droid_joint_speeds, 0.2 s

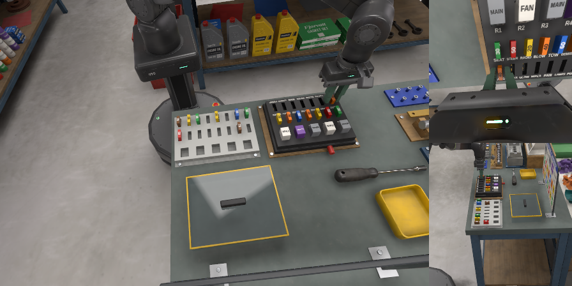R joints -50 61 50 0 69 57, 540 473 51, 0 0 -100, -12 -99 0, 19. Torso joints 471. Base. Camera 926 81 588, -52 3 -86, 21 97 -9

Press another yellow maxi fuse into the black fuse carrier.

[0.01, -0.08, 0.03, 0.00, 0.06, -0.01, 0.83, 0.000, 0.000, 0.000, 0.00]
